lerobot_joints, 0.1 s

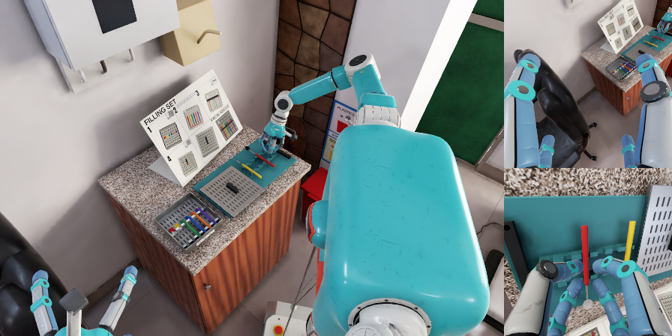R joints -1 87 -31 94 104 -47 -19, 330 -535 836, 19 28 -94, 95 19 25, 20, tips 0 -16 123, 17 0 123, 0 17 123, -17 0 123. L joints 48 74 7 102 -67 85 -77, 441 329 1341, 47 -71 -52, -62 -69 38, 126, tips 0 73 123, 73 0 123, 0 -73 123, -73 0 123. Torso joints 510. Base. Camera 202 442 1792, 13 -66 -74, -98 -21 1
{"right_j1.pos": -0.6, "right_j2.pos": 86.6, "right_j3.pos": -31.4, "right_j4.pos": 94.0, "right_j5.pos": 104.3, "right_j6.pos": -46.7, "right_j7.pos": -19.0, "right_grip.pos": 15, "right_thumb_x.pos": 0.0, "right_thumb_y.pos": -16.3, "right_thumb_z.pos": 123.2, "right_index_x.pos": 16.5, "right_index_y.pos": 0.0, "right_index_z.pos": 122.8, "right_middle_x.pos": 0.0, "right_middle_y.pos": 16.6, "right_middle_z.pos": 123.1, "right_ring_x.pos": -16.9, "right_ring_y.pos": 0.0, "right_ring_z.pos": 123.0, "left_j1.pos": 47.8, "left_j2.pos": 74.5, "left_j3.pos": 6.9, "left_j4.pos": 101.9, "left_j5.pos": -66.6, "left_j6.pos": 85.1, "left_j7.pos": -76.5, "left_grip.pos": 100, "left_thumb_x.pos": 0.0, "left_thumb_y.pos": 72.7, "left_thumb_z.pos": 123.1, "left_index_x.pos": 72.8, "left_index_y.pos": 0.0, "left_index_z.pos": 123.1, "left_middle_x.pos": 0.0, "left_middle_y.pos": -72.8, "left_middle_z.pos": 123.1, "left_ring_x.pos": -72.8, "left_ring_y.pos": 0.0, "left_ring_z.pos": 123.1, "t1.pos": 509.5, "forward.pos": 0.0, "left.pos": 0.0, "turn_left.pos": 0.0}

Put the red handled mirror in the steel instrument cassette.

{"right_j1.pos": -0.1, "right_j2.pos": 86.2, "right_j3.pos": -32.1, "right_j4.pos": 92.8, "right_j5.pos": 104.7, "right_j6.pos": -47.0, "right_j7.pos": -20.1, "right_grip.pos": 15, "right_thumb_x.pos": 0.0, "right_thumb_y.pos": -16.5, "right_thumb_z.pos": 123.3, "right_index_x.pos": 16.2, "right_index_y.pos": 0.0, "right_index_z.pos": 122.6, "right_middle_x.pos": 0.0, "right_middle_y.pos": 17.2, "right_middle_z.pos": 123.3, "right_ring_x.pos": -17.6, "right_ring_y.pos": 0.0, "right_ring_z.pos": 123.1, "left_j1.pos": 47.5, "left_j2.pos": 74.4, "left_j3.pos": 7.0, "left_j4.pos": 102.1, "left_j5.pos": -66.7, "left_j6.pos": 85.0, "left_j7.pos": -76.6, "left_grip.pos": 100, "left_thumb_x.pos": 0.0, "left_thumb_y.pos": 72.7, "left_thumb_z.pos": 123.1, "left_index_x.pos": 72.8, "left_index_y.pos": 0.0, "left_index_z.pos": 123.1, "left_middle_x.pos": 0.0, "left_middle_y.pos": -72.8, "left_middle_z.pos": 123.1, "left_ring_x.pos": -72.8, "left_ring_y.pos": 0.0, "left_ring_z.pos": 123.1, "t1.pos": 510.3, "forward.pos": -0.2, "left.pos": -0.1, "turn_left.pos": 0.0}
